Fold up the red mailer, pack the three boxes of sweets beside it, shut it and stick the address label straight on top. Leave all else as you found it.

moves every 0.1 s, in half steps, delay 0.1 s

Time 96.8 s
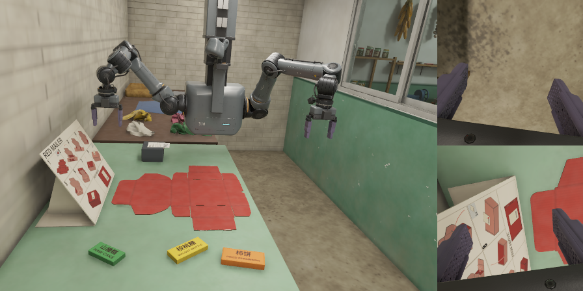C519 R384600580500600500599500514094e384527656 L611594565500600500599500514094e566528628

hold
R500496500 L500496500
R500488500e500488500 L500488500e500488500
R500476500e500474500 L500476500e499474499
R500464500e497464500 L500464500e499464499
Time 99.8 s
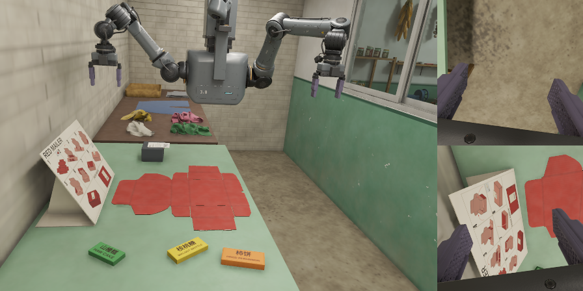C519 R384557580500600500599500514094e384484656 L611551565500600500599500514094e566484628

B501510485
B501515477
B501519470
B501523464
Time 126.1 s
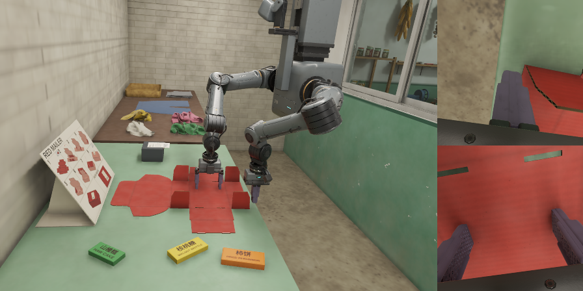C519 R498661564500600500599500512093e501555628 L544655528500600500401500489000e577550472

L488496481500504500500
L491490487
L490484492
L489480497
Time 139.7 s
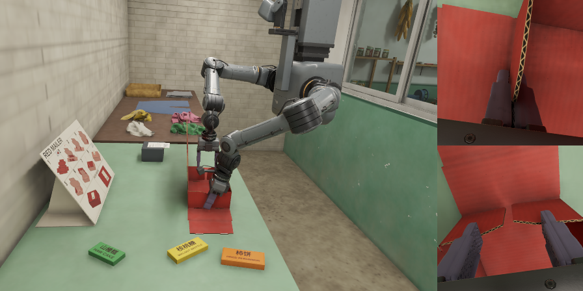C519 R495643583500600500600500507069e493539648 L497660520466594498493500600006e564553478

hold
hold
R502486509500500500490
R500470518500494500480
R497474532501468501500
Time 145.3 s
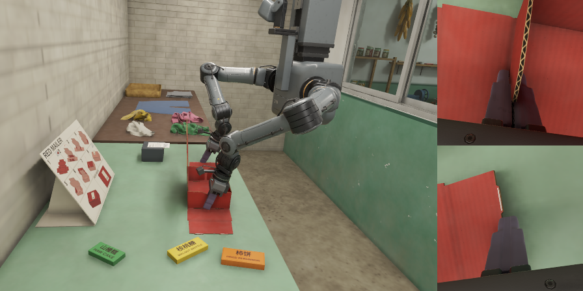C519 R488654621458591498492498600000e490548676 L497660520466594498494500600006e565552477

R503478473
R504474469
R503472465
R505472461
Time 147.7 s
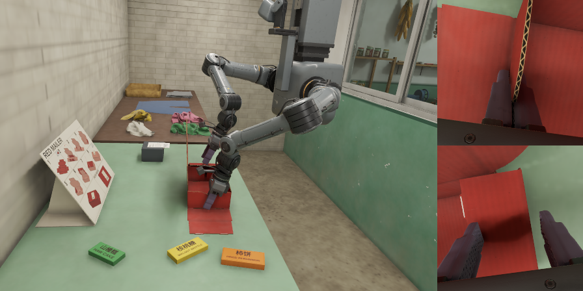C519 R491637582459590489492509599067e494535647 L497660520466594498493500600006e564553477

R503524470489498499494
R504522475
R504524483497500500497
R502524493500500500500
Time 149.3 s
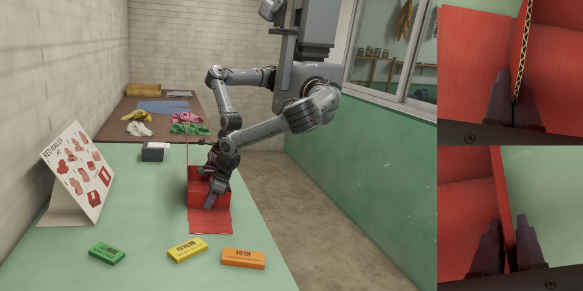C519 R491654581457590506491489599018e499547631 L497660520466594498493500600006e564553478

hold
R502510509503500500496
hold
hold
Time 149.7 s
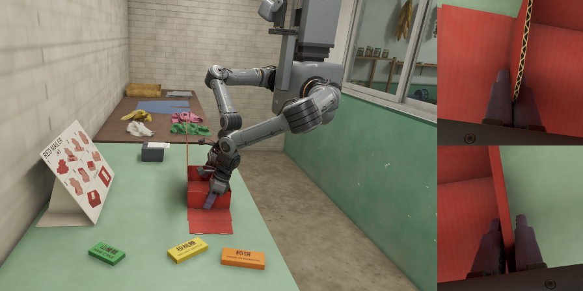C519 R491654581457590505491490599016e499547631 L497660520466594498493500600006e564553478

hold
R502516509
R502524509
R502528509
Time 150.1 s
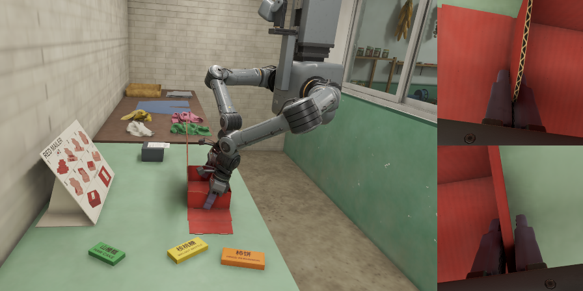C519 R491654581457590505491490599017e499547631 L497660520466594498493500600006e564553478

R502526509506500500507
R502528509507500499506
R502532509
R501536507
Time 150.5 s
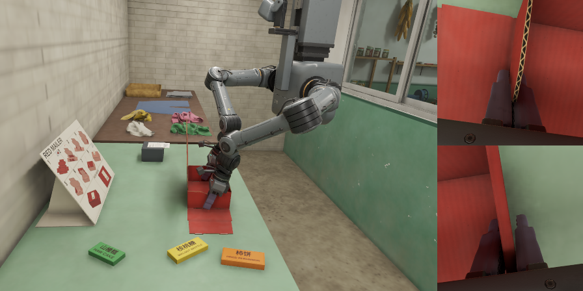C519 R491657581457590505491490599017e499549631 L497660520466594498494500600006e564552478

R500540508
hold
R498532507
R498532507505498509500
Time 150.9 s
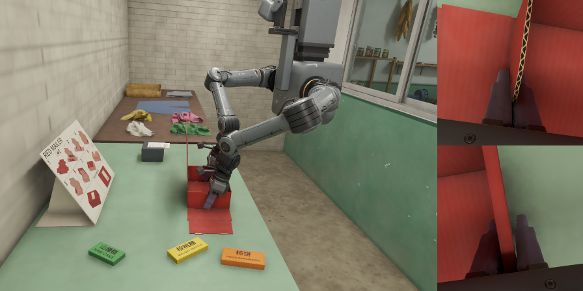C519 R492658582460592505492491599018e499550632 L497660520466594498494500600006e564552478

hold
hold
hold
hold
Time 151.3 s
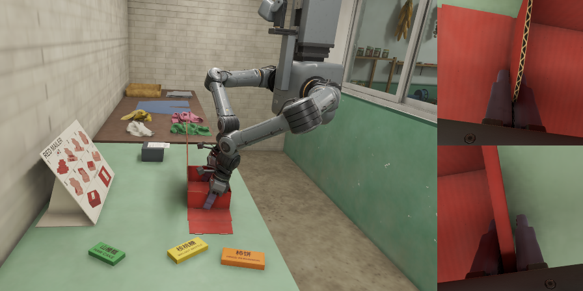C519 R492659582461592505492491599017e499550632 L497660520466594498494500600006e564553477

R497524505 L504512504500500500510
R497520505 L504510504500500500518
R497516505 L504508504
R497512505 L504502504501500501519
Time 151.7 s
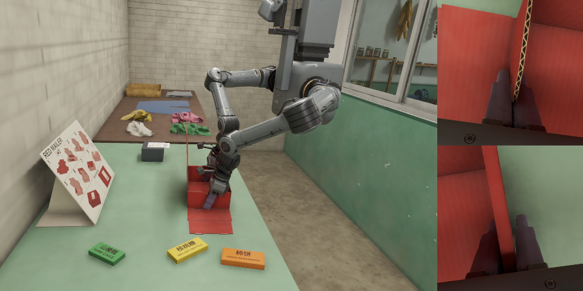C519 R492659582461592505492491599017e499550632 L497660520466594498494500600006e564553477

R497510505 L504482504501500501500
L503458500
L500430494500498500500
L502418493
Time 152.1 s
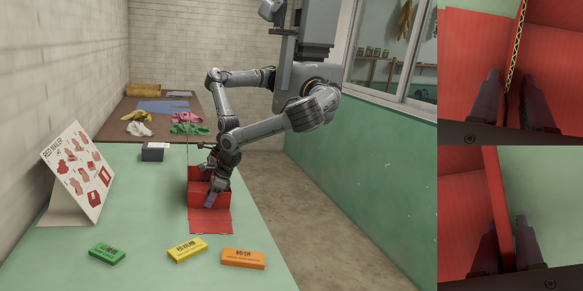C519 R492658582461592505492491599017e499550632 L497655520465594498493500600025e566551476

R495512507 L502422485500498497500
L504438472500498494493
L505468442501502486500
L506498414501504477484e516486494
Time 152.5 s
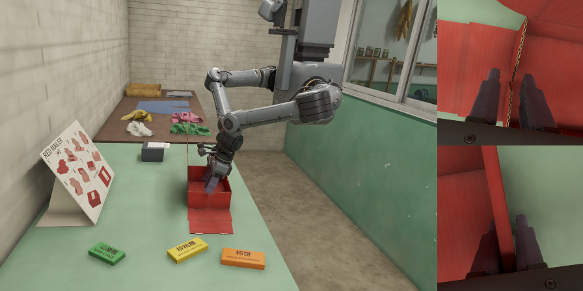C519 R492658582461592505492491599017e499550632 L498639516467594497492500600025e572543474

L508510398501506475500e503490500
L510514394500506473487e493494504
L511524401501506475500e483502508
L509532411501504477500e470504514
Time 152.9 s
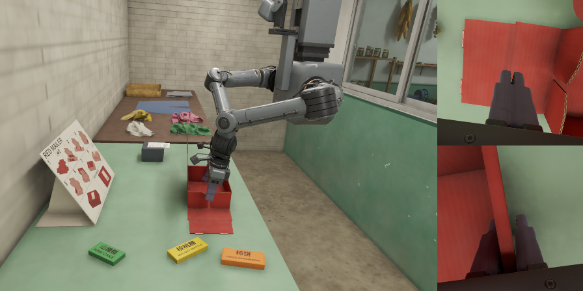C519 R492659582461592505492491599017e499550632 L499640495485599499496500600000e573541473

L507548424500502482500e465514515
L505560439498502486500
L505562455499500490500
L503556468499500493500
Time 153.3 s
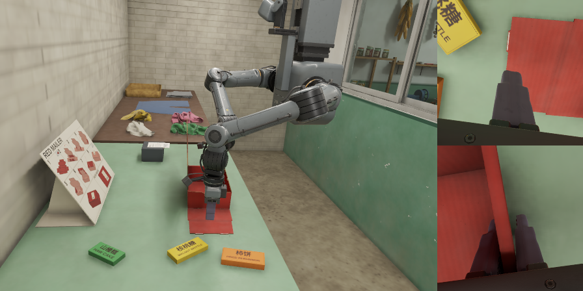C519 R492659582461592505492491599017e499550632 L501649478500600500498500600000e566544477

L502548482499500496500
L500536497
L501524501
L501514501
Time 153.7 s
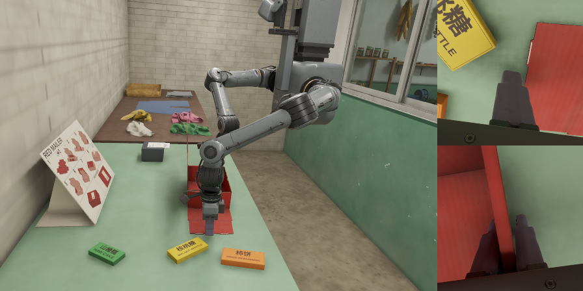C519 R492659582461592505492491599017e499550632 L501659474503600500498500600000e561550479

L501510501
L501508501
hold
hold
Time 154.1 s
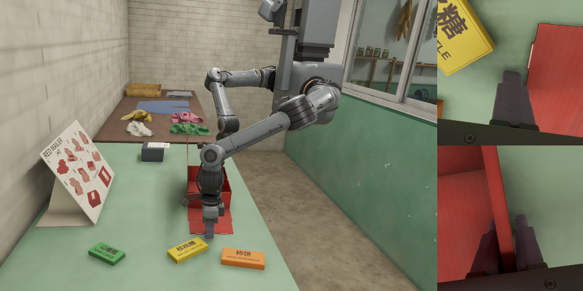C519 R492659582461592505492491599017e499550632 L501662474503600500498500600000e561551479

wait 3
L501502501
hold
hold
L501504510
L500504518
L500504524
L502504523
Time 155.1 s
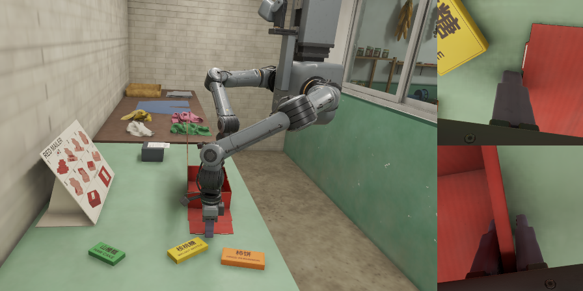C519 R492659581461592505491491599017e499550632 L501662476503600500498501600000e561551480

L500506518
hold
L501502516504502507500
L501500516505502514500
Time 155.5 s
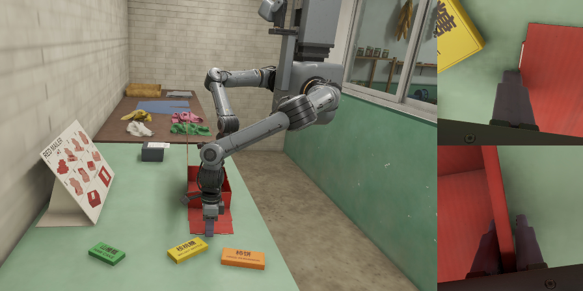C519 R492659582461592505491491599017e498550632 L501662476502600498497502600000e561551480

L501498513503502521500
L501496513503502527500
L501496513504500529500
L499496514504498531500
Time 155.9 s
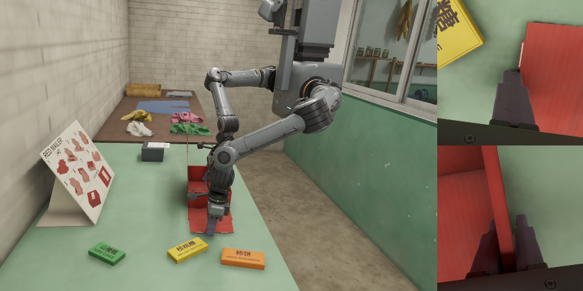C519 R492659582461592505491491599017e498550633 L501661477485599498497502600000e571551474

L499496514501494531500
L501494516501490528500
L500488518503492524500
L500480521505498520500
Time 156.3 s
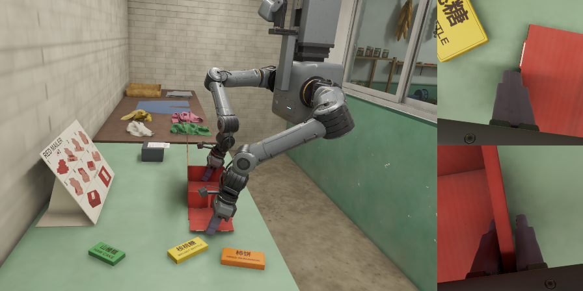C519 R492659582461592505491491599017e498550633 L501660477465593494489502599000e585552469

L499476523502504511500
L499476525503506503500
L499486523
L499498517
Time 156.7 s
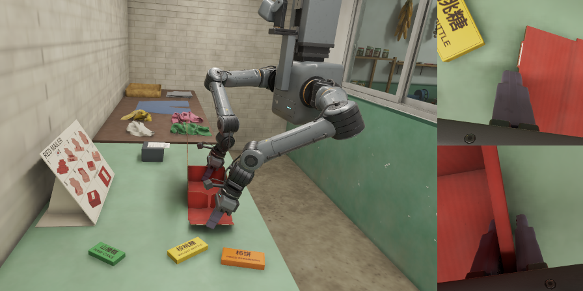C519 R492659582461592505491491599017e498550633 L501654479458591494490502600000e592551468

L499504514504502502500
hold
hold
L500492521
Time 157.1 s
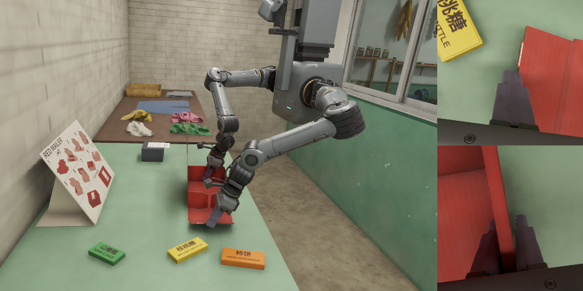C519 R492659582461592505491491599017e498550633 L501654479458590495491502600000e592551468

L500480530
L498476534e496484498
L498478537e496486498
L499476541
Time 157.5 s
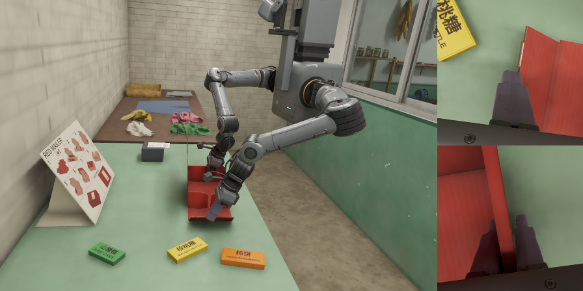C519 R492659582461592505491491599017e498550633 L500649483458590495491502600000e593549467

L499474544
L499472544
L498468545
L496466547
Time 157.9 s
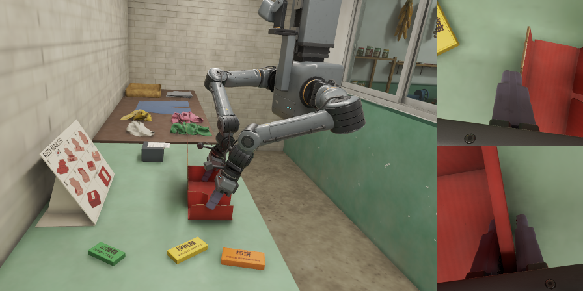C519 R492659582461592505491491599017e498550633 L500642491458590496491500600000e592547468

L495468548501500499510
L495470548500500500506
L493476546500500500523
L494484541
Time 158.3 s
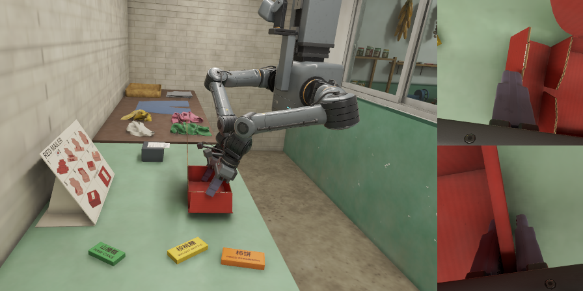C519 R492659582461592505491491599017e498550633 L499635502458591496491500600000e588545468

L494490535501500501540
L497496530501500501536e478490506
L498500528500500500540e477490507
L497502527500500500540
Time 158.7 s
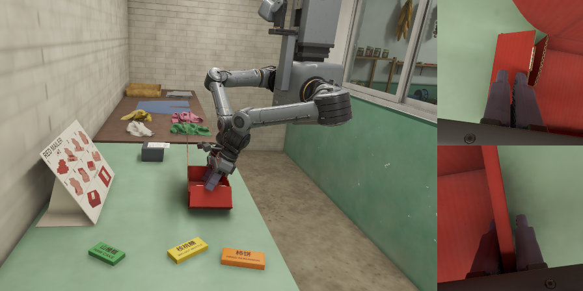C519 R492659582461592505491491599017e498550633 L498633509458591496491500600015e583543470

L500506524500500500540
L499504514500500500530
hold
L501502501
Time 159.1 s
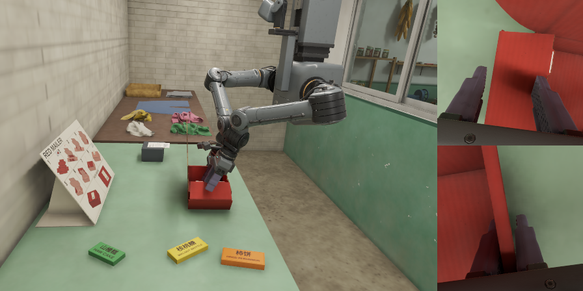C519 R492659582461592505491491599017e498550633 L497633513458591496491500600061e579543471

hold
hold
L500504503
L501510516506500500500
L498516528513500502503
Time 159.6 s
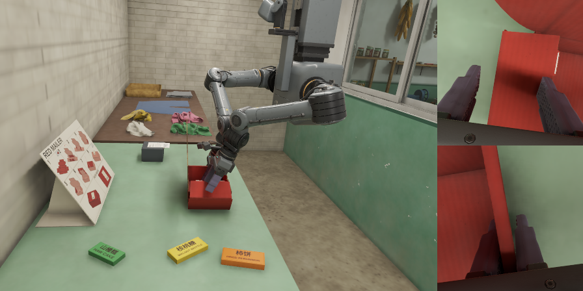C519 R492659582461592505491491599017e498550633 L497634513458591496491500600067e579543471

L498524531520500501503
L500528530523500501497
L500524530517500501500
L498522531511500501491
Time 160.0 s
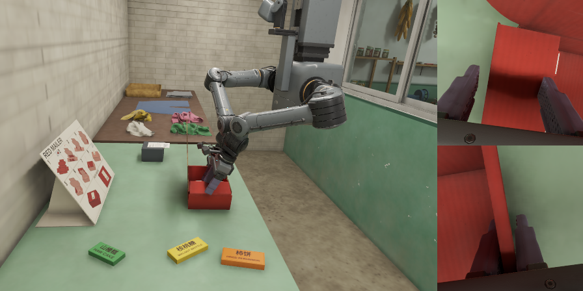C519 R492659582461592505491491599017e498550633 L497638519457590508491487599070e580546470

L498522528
L499522520503500500497
L501524510500500500500
L501528501496500498494
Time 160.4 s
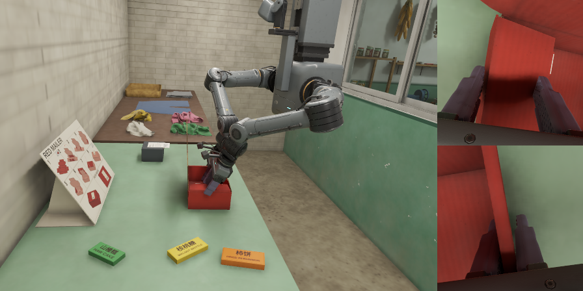C519 R492659582461592505491491599017e498550633 L496643525456589513491481598058e578549471

L503530497489502499500
L504532499483502499491
L505534493476500497500
L505534493473500497490e449502524
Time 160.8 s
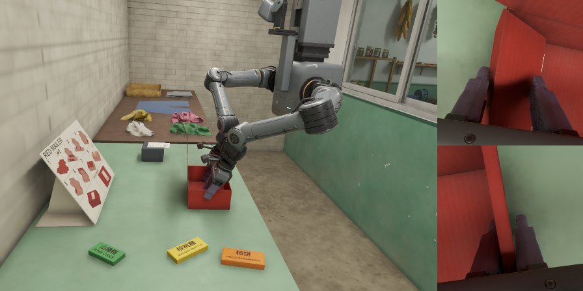C519 R492659582461592505491491599017e498550633 L496648524456590505491490599044e574551473

L504526486476500497489
L502522487485500498490
L505522482487500498490
L507520481487500498484
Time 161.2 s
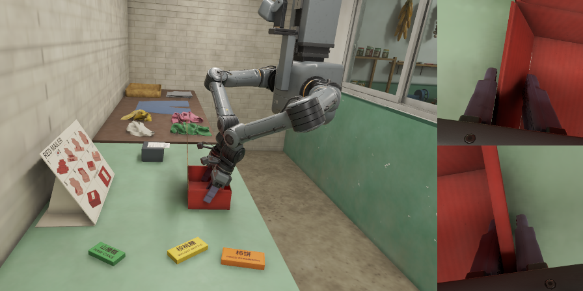C519 R492659582461592505491491599017e498550633 L496652521458590490491506599029e566551476

L507516483
hold
hold
hold
